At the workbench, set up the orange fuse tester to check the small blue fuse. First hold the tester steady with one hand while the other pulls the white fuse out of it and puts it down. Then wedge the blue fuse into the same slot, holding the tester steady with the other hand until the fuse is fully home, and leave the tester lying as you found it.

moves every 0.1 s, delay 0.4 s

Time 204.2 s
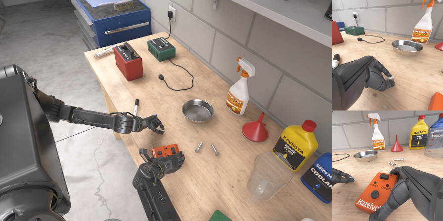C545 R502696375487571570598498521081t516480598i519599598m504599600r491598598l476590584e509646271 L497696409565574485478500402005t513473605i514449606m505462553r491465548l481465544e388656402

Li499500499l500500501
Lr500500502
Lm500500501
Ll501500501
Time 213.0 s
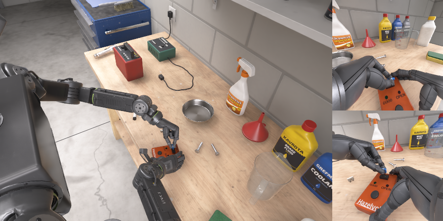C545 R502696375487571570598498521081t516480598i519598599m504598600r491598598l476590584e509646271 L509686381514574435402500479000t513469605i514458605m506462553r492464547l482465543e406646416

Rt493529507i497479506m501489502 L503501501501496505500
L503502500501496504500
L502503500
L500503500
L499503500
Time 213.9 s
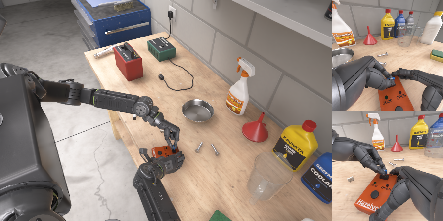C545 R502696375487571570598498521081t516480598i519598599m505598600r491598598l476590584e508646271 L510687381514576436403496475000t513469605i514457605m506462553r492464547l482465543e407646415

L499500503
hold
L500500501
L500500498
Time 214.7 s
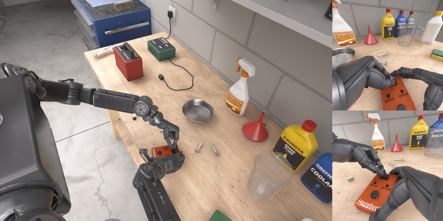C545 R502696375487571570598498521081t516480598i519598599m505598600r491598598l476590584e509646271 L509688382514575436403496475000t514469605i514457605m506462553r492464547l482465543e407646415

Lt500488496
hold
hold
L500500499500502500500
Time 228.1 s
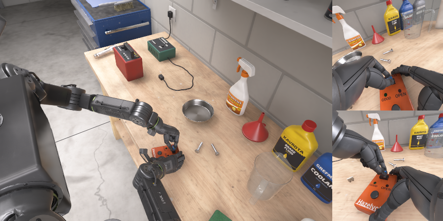C545 R502696375487570570598498521081t516479598i519598599m505598600r491597598l476590584e508646271 L509688380515591461408499461000t513467604i514457606m505462553r492464547l482465543e409650412

L499503500
hold
hold
L499502500t504475488i505525486
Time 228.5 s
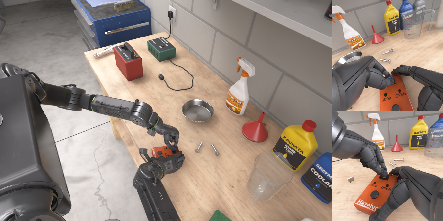C545 R502696375487570570598498521081t516479598i519598599m505598600r491598598l476590584e508646271 L509688380515591461408499461000t513467604i514457606m505462553r492464547l482465543e409650412

L499501500t504473487i505527485
hold
hold
L499501499
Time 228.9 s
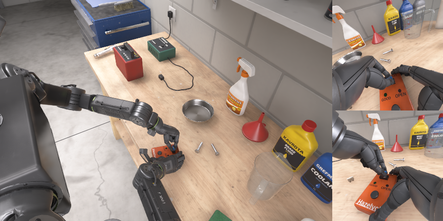C545 R502696375487570570598498521081t516479598i519598599m505598600r491598598l476590584e509646271 L509689380515591461408499461000t513467604i514457606m505462553r492464547l482465543e409650412

hold
hold
L499502499
hold
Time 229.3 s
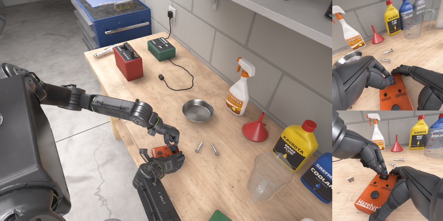C545 R502696375487571570598498521081t516479598i519598599m505598600r491597598l476590584e508646271 L509688380515591461408499461000t513467604i514457606m505462553r492464547l482465543e409650412

hold
L499502498t505472485i506529483
L499503498t505471485
hold
L499504499
L499504499
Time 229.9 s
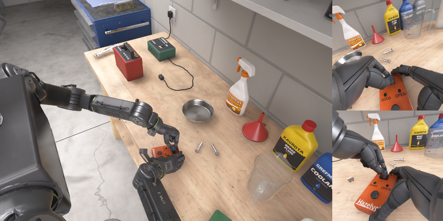C545 R502696375487571570598498521081t516479598i519598599m505598600r491598598l476590584e509646271 L509688380515591461408499461000t513467604i514457606m505462553r492464547l482465543e409650411

L499505499
hold
L499504499
hold
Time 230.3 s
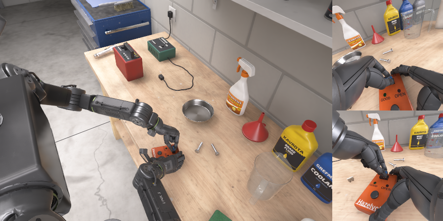C545 R502696375487571570598498521081t516479598i519598599m505598600r491598598l476590584e509646271 L509689379515591461408499461000t513467604i514457606m505462553r492464547l482465543e409650411

hold
L499504500496500500500
L499505501492500499500
L498505502489500498500
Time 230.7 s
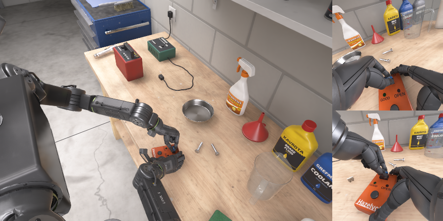C545 R502696375487570570598498521081t516479598i519598599m505598600r491598598l476590584e508646271 L509689379515591461408499461000t513467604i514457606m505462553r492464547l482465543e409650411

L498505502489500498500
L498505502492499499500
hold
hold
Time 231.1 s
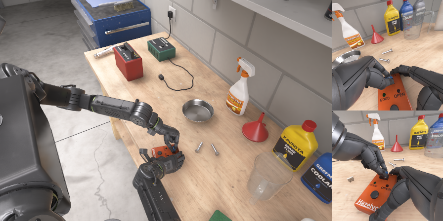C545 R502696375487570570598498521081t516479598i519598599m505598600r491598598l476590584e509646271 L509689379516589456408498462000t513467604i514457606m505462553r492464547l482465543e408650411

hold
L499503500
L499502499
L499501499
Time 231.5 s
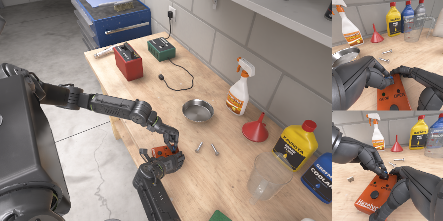C545 R502696375487570570598498521081t516479598i519598599m505598600r491598598l476590584e508646271 L509689380518584449408496461000t513467604i514457606m505462553r492464547l482465543e407649412

L499500499
hold
Lt505478490i505523488
Lt502492497i502508497
Lt500501500i500499500
Li500499500
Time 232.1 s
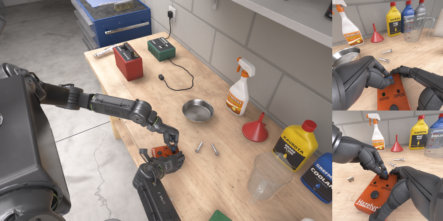C545 R502696375487571570598498521081t516479598i519598599m505598600r491597598l476590584e509646271 L509689380518584449408496461000t513467604i514457606m505462553r492464547l482465543e407649412

Lt500502500i499499500
Lt500502500i499499500
Lt500506500i499494499m500500501r500501501l500501501
Lt500508500i499491499m500500503r500502503l500500502
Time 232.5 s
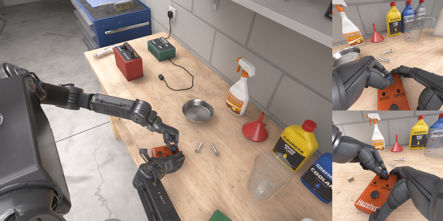C545 R502696375487571570598498521081t516479598i519598599m505598600r491598598l476590584e509646271 L509689380518584449408496461000t513467604i515455606m505462553r492464547l482465543e407649412

Lt500505500i499490499m500500504r500501505l500502504
Lt500502500i499495500m500501507r500501504l500501502
L500500500501501500500i500499500m500501505l501501504
L500498500507503501500i500502500m500500503r500500502l501501503
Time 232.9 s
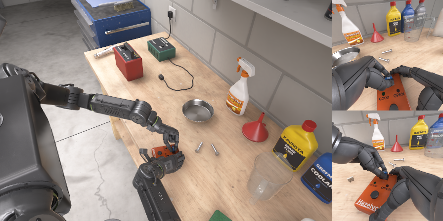C545 R502696375487571570598498521081t516479598i519598599m505598600r491597598l476590584e508646271 L509689380518584449408496461002t513472604i513452606m505462553r492465548l482465543e407650412

L500497500513505503500m500500502r500500502l501501503
L501496500517507504500m500500502
L500497499519508504500r500500502l500500501
L500496499520508504500
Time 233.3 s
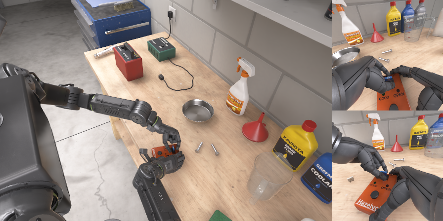C545 R502696375487571570598498521081t516479598i519598599m505598600r491597598l476590584e508646271 L509689380517584449408496461009t513475604i513444605m505463560r492466552l482467547e407649412

L500497499519507504500
L500497500513505503500
L500499500
hold
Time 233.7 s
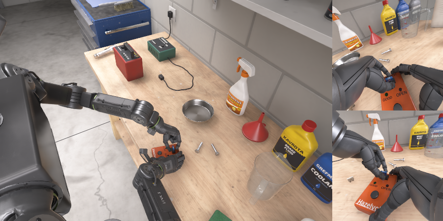C545 R502696375487571570598498521081t516479598i519598599m505598600r491597598l476590584e508646271 L509689380510594466405499469008t513475605i513446605m505464562r492466554l482467550e411648413

hold
hold
hold
hold
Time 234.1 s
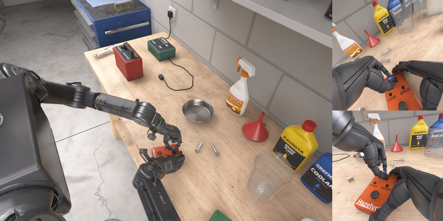C545 R502696375487571570598498521081t516479598i519598599m505598600r491597598l476590584e508646271 L509688381506598480403500474008t513475605i513446605m505464562r492466555l482467550e414648413

L499501499
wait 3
L500498500t500498500i500502500e503497503
Lt501495499i501504499
L500498500t500498500i500501500
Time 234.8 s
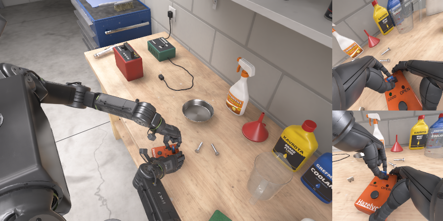C545 R502696375487571570598498521081t516479598i519598599m505598600r491597598l476590584e508646271 L509688381505598480403500474008t513475605i513446605m505464562r492466555l482467550e414648413

Lt500496500i500503500
Li500502501
Lt500496500i500503500
Lt500496500i501504500
Lt500496500i501505500
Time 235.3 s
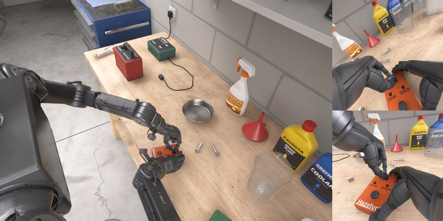C545 R502696375487571570598498521081t516479598i519598599m505598600r491597598l476590584e509646271 L509688380505598480403500474003t513472604i513449605m505463562r492466555l482467550e414647414

Lt500496500
Li500504500
Lt501488495i502512495m500500499r500500499l500500499
Lt502477489i504522488m500500497r500500497l500500498
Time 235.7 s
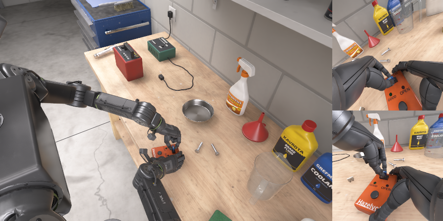C545 R502696375487571570598498521081t516479598i519598599m505598600r491597598l476590584e509646271 L509688380505598480403500474000t513469604i513451605m505463562r492466555l482467550e414647414

Lt504471484i506528482l501500498
Lm500500497l501500498
Li506528483m500500497r500500498l501499498
Lr500500498
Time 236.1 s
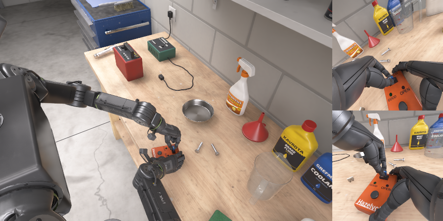C545 R502696375487571570598498521081t516479598i519598599m505598600r491597598l476590584e509646271 L509688380505598480403500474000t513467605i514454606m505463562r492466555l482467550e414647414

Lm500500497r500500498l500500498
Ri497481506r501483505
Lm500500498r500500498l500500498
Lm500500498r500500498
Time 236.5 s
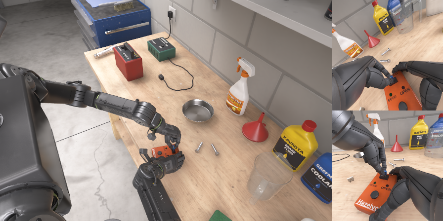C545 R502696375487571570598498521081t516479598i519598599m505598600r491597598l476590584e509646271 L509688380505598480403500474000t513465604i514455605m505463558r492466552l483467547e414647414

hold
L499501499
L499503499m500499498r499499499l500499499
Rt492527507i497482505m500492501 L499504499
L499505499
L499505499
Lr500499499l500499499
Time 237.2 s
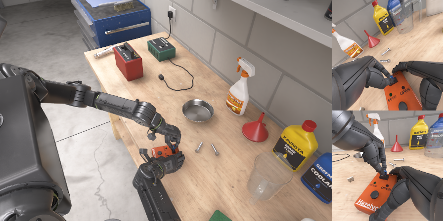C545 R502696375487570570598498521081t516479598i519598599m505598600r491597598l476590584e509646271 L509688380505598480403500474000t513465604i514455605m505463554r492466549l482467544e414647414

Rt493529507i497481506m500491502
L499504500
hold
hold
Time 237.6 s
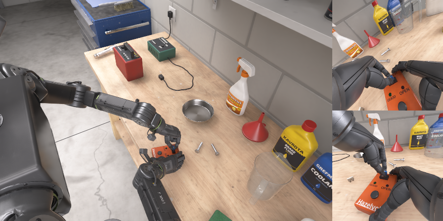C545 R502696375487570570598498521081t516479598i519598599m505598600r491598598l476590584e509646271 L509688380506598480403500474000t513465604i514455605m505462552r491465548l482466543e414647413

L499505500t504471483i506530481r500499500
L498505500
L498506500
L498507500
L498508500
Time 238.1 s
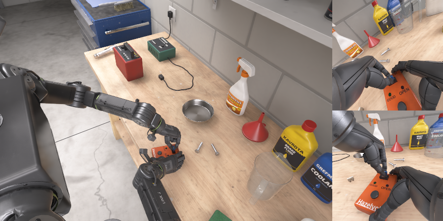C545 R502696375487570570598498521081t516480598i519598599m505598600r491598598l476590584e509646271 L509688380506598480403500474000t513465604i514455605m505462552r491465547l482465543e414647413

L498509500
L498509500
L498509500
hold
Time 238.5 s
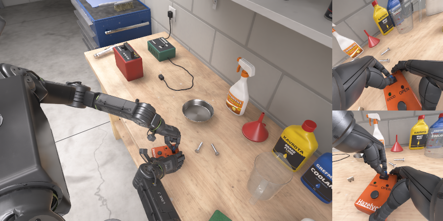C545 R502696375487570570598498521081t516480598i519598599m505598600r491598598l476590584e509646271 L509689380506598480403501474000t513464604i514454605m505462552r492464547l482465543e414647413

hold
L499507500t503473485i505527483
L499504499t503479490i504522489
L500502499t502484493i503517492
L500500499t501489496i502512495
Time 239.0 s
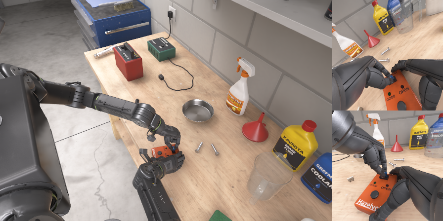C545 R502696375487570570598498521081t516480598i519598599m505598600r491598598l476590584e509646271 L509689380507598480403501474000t513465604i514455605m505462552r492464547l482465543e414648413

L500500500500500501500t500496499i501504499
Lt500500499i501500500
Lt500500499i500499500
Lt500501499i500499499
Lt500501500i499498500
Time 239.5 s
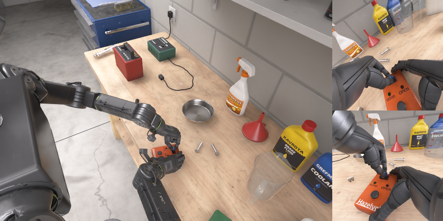C545 R502696375487570570598498521081t516480598i519598599m505598600r491598598l476590584e509646271 L509689380506598480403500474000t513466604i514454605m505462552r492464547l482465543e414648413

Lt500503500i499496500
Lt501503500
Rt492528507i497482505r500482505 Li500499500
Lt500503501i500499500m500501504r500501504l500501503
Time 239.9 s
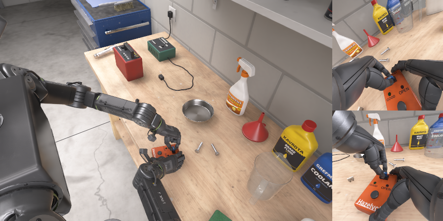C545 R502696375487570570598498521081t516480598i519598599m505598600r491598598l476590584e509646271 L509689380505598480403500474000t513467604i514453605m505462552r492464547l482465543e414648413

L499499500r500501503
L499495500m500501507r500502506l501502505
L500490500m500500504r500500503l500501502
Rt492529507i498481506m500490502 L501487500r500499503
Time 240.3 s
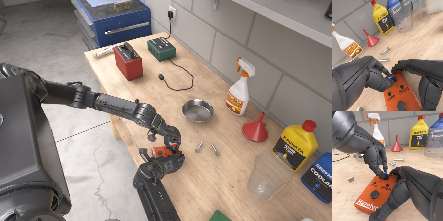C545 R502696375487570570598498521081t516480598i519598599m505598600r491598598l476590584e509646271 L509689380505598480403500474002t513471604i514449605m505462552r492464547l482465543e414648413

L501488499m500500502r500500502l500500501
L501492499r500500502
Lm500500502
Lm500500502r500501501l500500501
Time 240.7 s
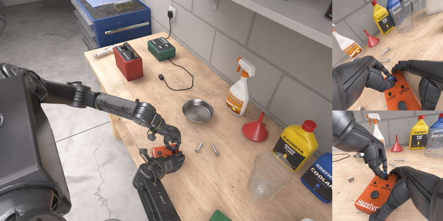C545 R502696375487571570598498521081t516480598i519598599m505598600r491598598l476590584e509646271 L509688380505598480403500474004t513473605i514449605m505464559r492466552l482467547e414647413

Lt500496500i500502500r500501501l501500502
Lt500494500i500505500
hold
Lt500494500i500505500
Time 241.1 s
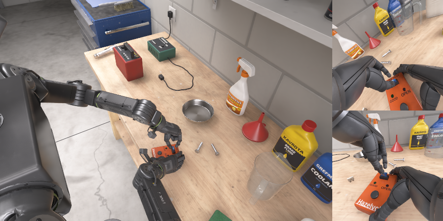C545 R502696375487570570598498521081t516480598i519598599m505598600r491598598l476590584e509646271 L509684380505598480403500474004t513473605i514449605m505464561r492465554l482467548e415646414

Lt500495500i501505500
Lt500498500
Lt500493498i501507498m500500499r500500499l500500499
Lt500493498i501507498m500500498r500500498l500500498
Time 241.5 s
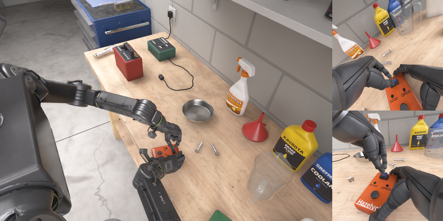C545 R502696375487570570598498521081t516480598i519598599m505598600r491598598l476590584e509646271 L509684380505598480403500474000t513468605i513453605m505464562r492466555l483467550e415646414

Lt500494498i500505498m500500497r500500497
Li501505498l500500498
Lt501496499i501504499l500500499
Lt500496499i500502500m500500501r500500501l500500501
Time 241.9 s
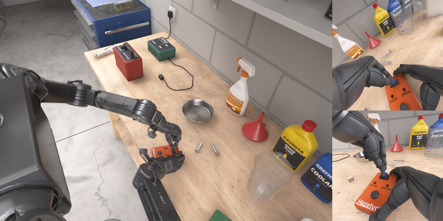C545 R502696375487570570598498521081t516480598i519598599m505598600r491598598l476590584e509646271 L509685380505598480403500474000t512465605i514456606m506463561r492466555l482467549e415646414

Lt500496499
Lt500495498i500503499
Li501503499
L499501501
L499502501t501495498i501503499
L499504501
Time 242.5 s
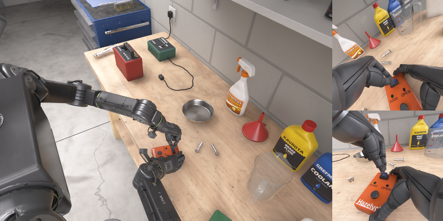C545 R502696375487570570598498521081t516480598i519598599m505598600r491598598l476590584e509646271 L509685380505598480403500474000t512466605i514457605m505463560r492466554l482467549e415646414

L499505500t500495498i500502499
L499505500t500496499i500501500
L500504500
L500504500t501491498i501504498r500500499
L500505500t501490498i501506498m500500498r500499498l500500498
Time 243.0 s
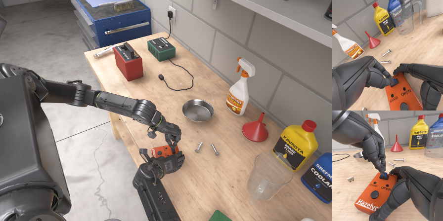C545 R502696375487570570598498521081t516480598i519598599m505598600r491598598l476590584e509646271 L509685381505598480403500474000t512466605i515458605m505463560r492466554l482467549e415646414

L499505500t501489497r500500498
L499505500m500500497r500500498
Rt491529507i497482505 Lt501490497i501508497r500500498l500499498
Lm500500498
